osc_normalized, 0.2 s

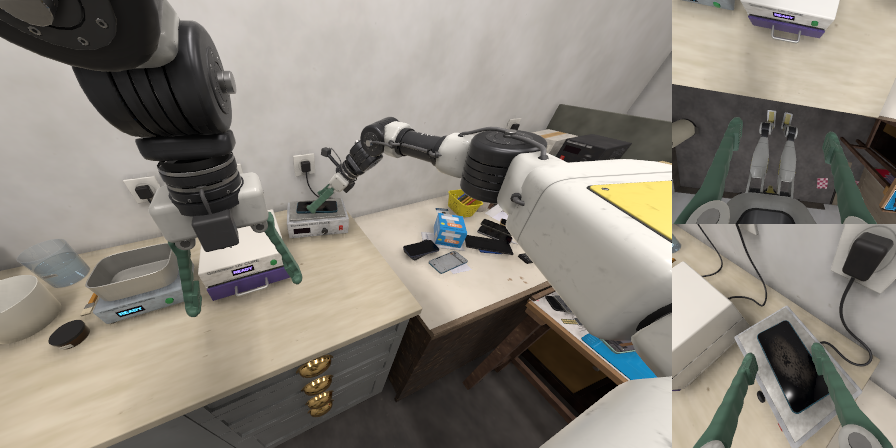R 862 -228 120, 43 48 -76, 76 -65 2, 85. L 434 12 279, 0 0 -100, 0 -100 0, 124. Head -22 38. Camera 201 -32 549, 73 -30 -61, -37 -93 0

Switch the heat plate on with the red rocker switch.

[-0.081, -0.014, 0.039, -0.002, -0.055, -0.108, -0.37, 0.000, -0.001, 0.000, 0.000, 0.000, 0.000, -1.00, 0.000, 0.000]
